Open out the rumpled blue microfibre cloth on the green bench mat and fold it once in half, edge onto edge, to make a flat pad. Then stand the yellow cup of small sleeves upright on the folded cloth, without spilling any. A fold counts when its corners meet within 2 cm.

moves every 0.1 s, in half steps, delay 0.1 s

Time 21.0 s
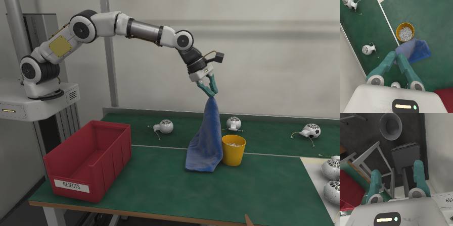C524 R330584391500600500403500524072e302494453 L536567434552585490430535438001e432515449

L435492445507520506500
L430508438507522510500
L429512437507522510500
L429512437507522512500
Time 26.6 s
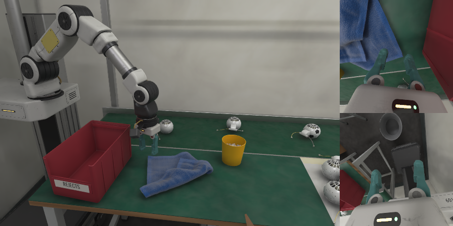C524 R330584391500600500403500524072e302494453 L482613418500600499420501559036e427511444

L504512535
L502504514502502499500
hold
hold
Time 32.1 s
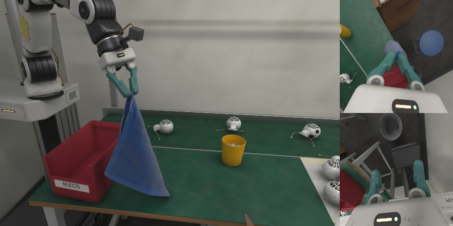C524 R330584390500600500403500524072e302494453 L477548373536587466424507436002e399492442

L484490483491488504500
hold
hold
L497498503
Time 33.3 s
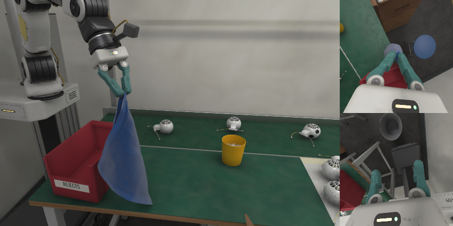C524 R330584390500600500403500524072e302494453 L475546369536586464428501430002e398492441

hold
hold
hold
hold
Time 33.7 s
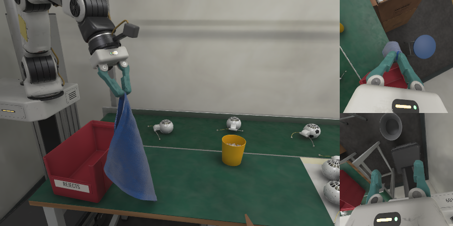C524 R330585390500600500403500524072e302494453 L474546369536586464428501430002e398492441

hold
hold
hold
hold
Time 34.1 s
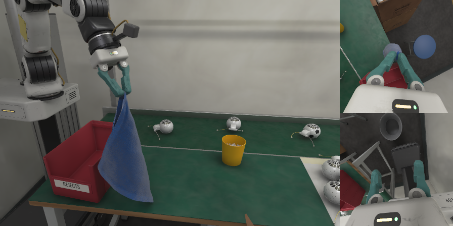C524 R330584390500600500403500524072e302494453 L474546369536586464428501430002e398492441

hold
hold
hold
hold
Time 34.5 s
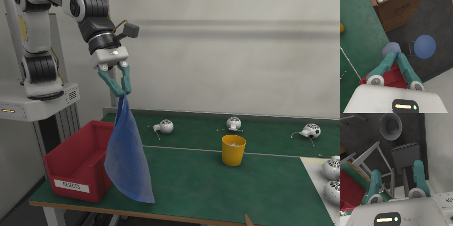C524 R330584390500600500403500524072e302494453 L475546369536586464428501430002e398492441

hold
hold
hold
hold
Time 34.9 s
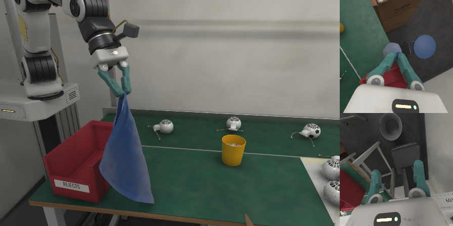C524 R330584390500600500403500524072e302494453 L474546369536586464428501430002e398492441

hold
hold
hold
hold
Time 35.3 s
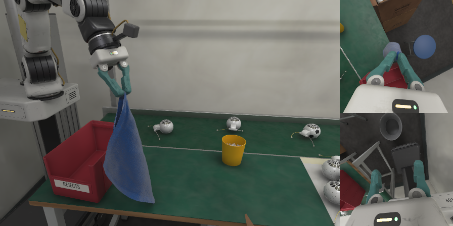C524 R330584390500600500403500524072e302494453 L474546369536586464428501430002e398492441

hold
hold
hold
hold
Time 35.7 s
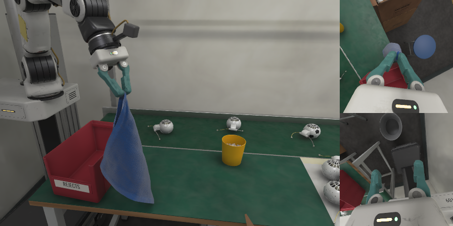C524 R330584390500600500403500524072e302494453 L474546369536586464428501430002e398492441

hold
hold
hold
L505508522498488505500
L509518542498476510500
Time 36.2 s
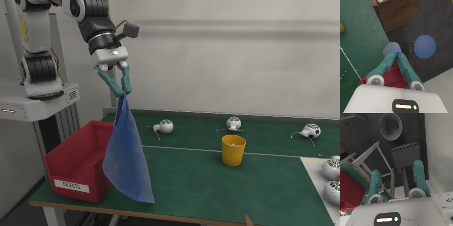C524 R330584390500600500403500524072e302494453 L474546369536586464428501430002e398492441

L515524555497470512500
L517526556497470512500
L521534554499472513500
L524540551503478512500
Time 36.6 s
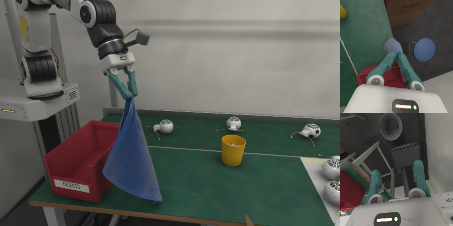C524 R330584391500600500403500524072e302494453 L478552379536588469443494418002e398491443

L530552550507488510500
L536560550510496509500
L540566548512498508500
L541566545511498506500
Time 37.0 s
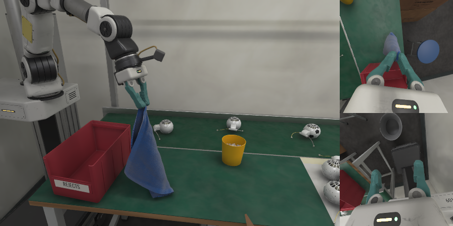C524 R330584390500600500403500524072e302494453 L484563389532592476452494413002e403494441

L541564545511500504500
L542562547509502505500
L545560548508504503500
L545560550507504501500
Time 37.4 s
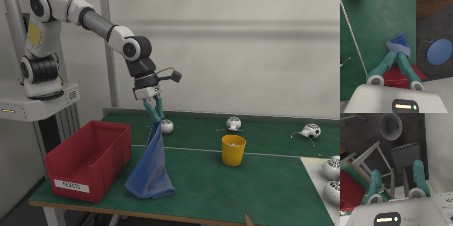C524 R330585390500600500403500524072e302494453 L493577398527595484452499412002e412500438

L545558550507504501500
L545558550507504501500
L547558549507506501500
L547558549506506499500
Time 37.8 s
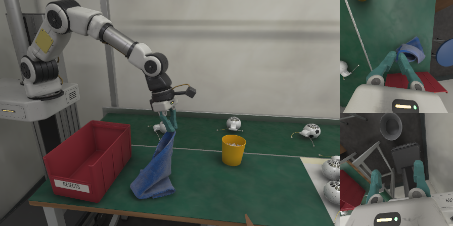C524 R330584390500600500403500524072e302494453 L503590408524596488449502414002e422508438

L547558549506506499500
L547556549506504499500
L547554549506504498500
L545550550505504496500
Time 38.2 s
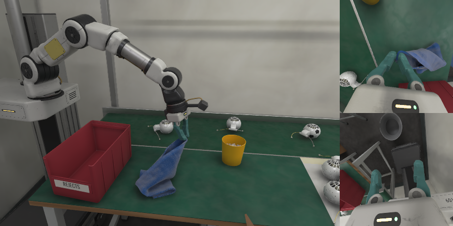C524 R330584391500600500403500524072e302494453 L515604419523597492445506417002e434522441

L545546548504506494500
L545546548503506492500
L545546548502504490500
L544544547502504490500
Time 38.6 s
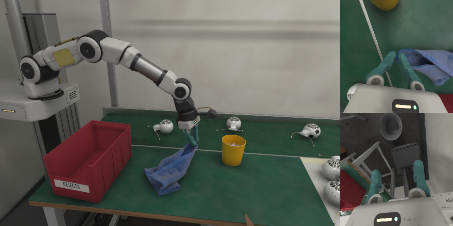C524 R330584391500600500403500524072e302494453 L523613428525597494442510419002e439531445

L536536539501504493500
L528526529502504495500
L516512517
hold
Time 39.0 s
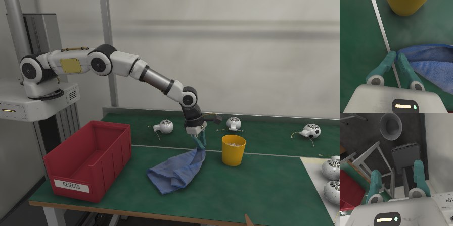C524 R330584391500600500403500524072e302494453 L531622436529595494441513421002e443543449

hold
hold
hold
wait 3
L498498501500500500533
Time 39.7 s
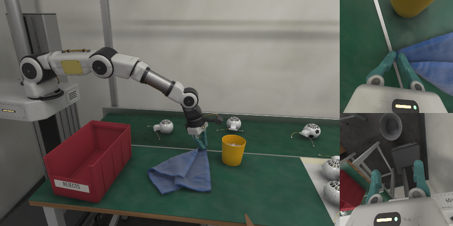C524 R330584391500600500403500524072e302494453 L532622437530595494440514421002e443544450

hold
hold
hold
hold
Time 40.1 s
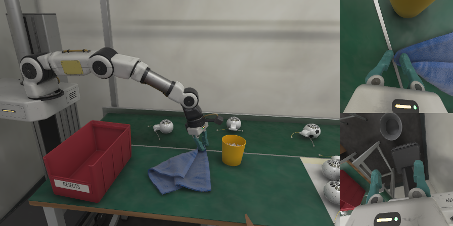C524 R330584391500600500403500524072e302494453 L532622437530595494441514421035e443544450

hold
hold
L506496513499500498500
L513494525
L518490532498500496500
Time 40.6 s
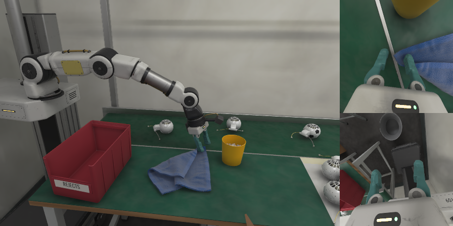C524 R330584391500600500403500524072e302494453 L533622438531595494441514421035e444545450

L517480530
L510458518500500496500
L497438497
L474442463499498503500
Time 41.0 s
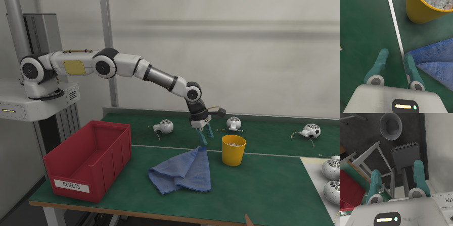C524 R330584391500600500403500524072e302494453 L536617443533594494441515421035e444545454

L451464432498496510500
L440484415498496512500
L435492410498496512500
L435494408498496510500
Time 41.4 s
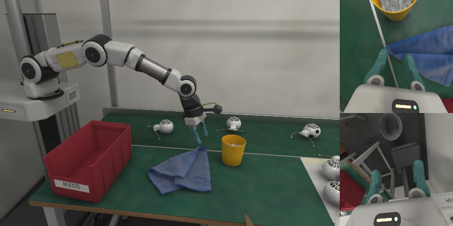C524 R330584391500600500403500524072e302494453 L527610428528596493442511419035e440533447

L437496409498496510500
L437498409497496508500
L437500409497496508500
L437502409497496508500
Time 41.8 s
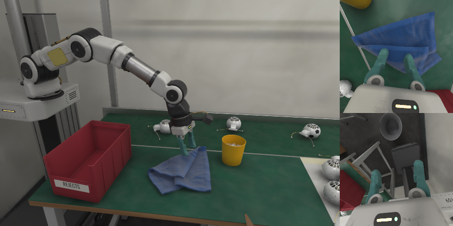C524 R330584391500600500403500524072e302494453 L514610409522597493444506417035e434528437

L440506410497498508500
L441512412497498508500
L444518420498496505500
L453518435498496505500
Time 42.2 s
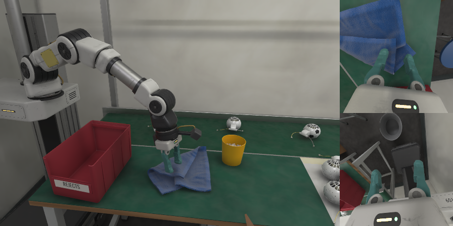C524 R330585390500600500403500524072e302494453 L501612390517598491446502416035e429528428

L465514454
L481506476
L492500492498500501500
hold
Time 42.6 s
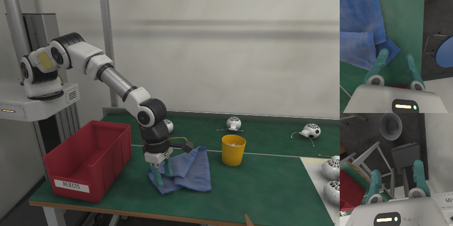C524 R330585390500600500403500524072e302494453 L495615381515598491447501415035e426530423

hold
L498518501501500502500
L499536498502500504500
L500540500
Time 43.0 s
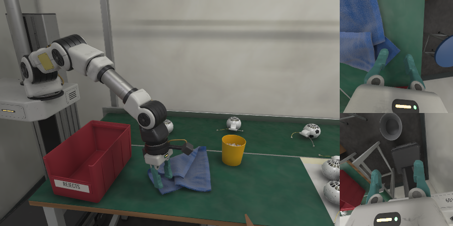C524 R330584391500600500403500524072e302494453 L495618381514599491447500415035e427531423

L499532503
L497526503500500500500
L496522502
hold
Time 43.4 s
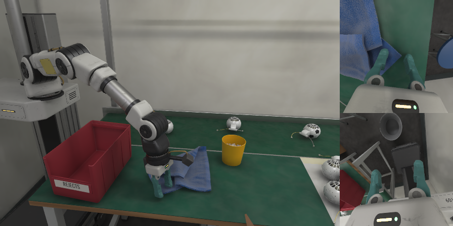C524 R330584390500600500403500524072e302494453 L495625381513599492447500415035e428538423

L499504503
hold
hold
L499504503498500501465
hold
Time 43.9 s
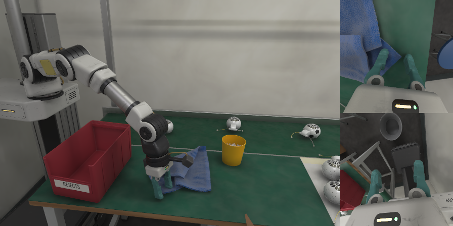C524 R330584391500600500403500524072e302494453 L495625381514599492447500415035e429539422

hold
hold
L498502501
hold
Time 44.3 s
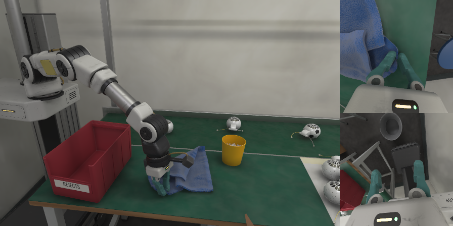C524 R330585390500600500403500524072e302494453 L496626381513599492447500415003e429539423

hold
L497500503500500500500
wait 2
L491480499500512500500
L483458496501526497500
L479442496502534495500
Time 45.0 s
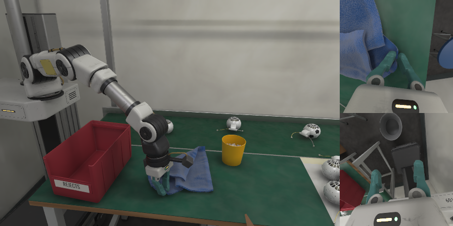C524 R330585390500600500403500524072e302494453 L495625381513599491445500417003e428538423

L475440498502536495500
L475448498502536495500
L475458498503536497500
L475470498506536498500
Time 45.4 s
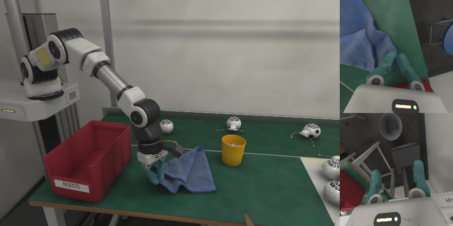C524 R330584391500600500403500524072e302494453 L491614380515598489426504433003e425526424

L476480499506536499500
L477490501506536499500
L477494503507536501500
L477500501507536501500
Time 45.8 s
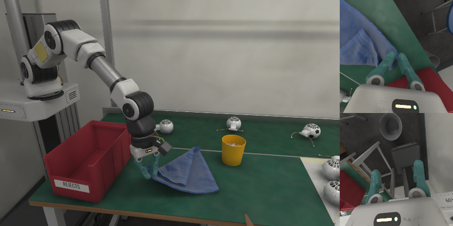C524 R330585390500600500403500524072e302494453 L486609379513599489411507455003e423520426

L477504503506536499500
L477508503506536499500
L477510503507536501500
L477516503508536503500
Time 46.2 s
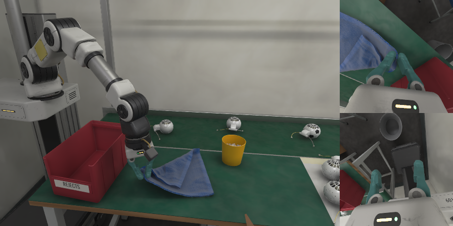C524 R330584390500600500403500524072e302494453 L481611379510599491402509480003e422519426

L476524504506534504500
L476532506506530504500
L478536505506530504500
L480536504505528502500
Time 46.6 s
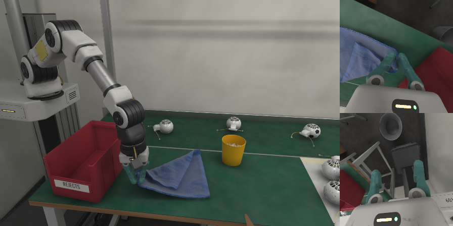C524 R330584390500600500403500524072e302494453 L477616380506600494400506504003e423521426

L485532504503522503500
L489520505503514501500
hold
hold
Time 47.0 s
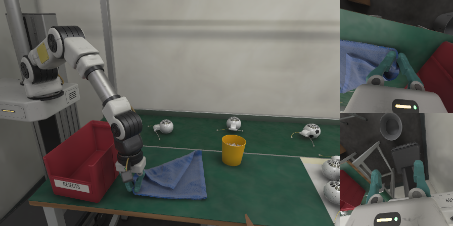C524 R330585390500600500403500524072e302494453 L474623380504600497402504520003e425524425

hold
hold
L498496501500500500517
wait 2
L499498503
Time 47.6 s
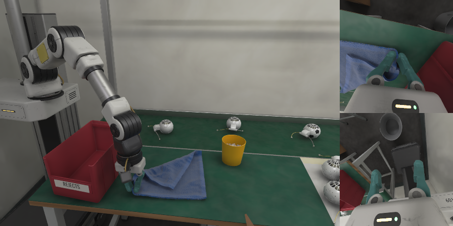C524 R330584390500600500403500524072e302494453 L473623380504600497402504521003e424524425

hold
hold
hold
L493496490499510498500
L487494475499522498500
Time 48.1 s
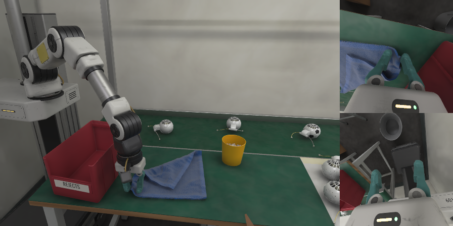C524 R330584390500600500403500524072e302494453 L473623380504600497402504521020e424524425

L487486471498530496500
L494474476498534494500
L505458487497536493500
L516448497497536493500
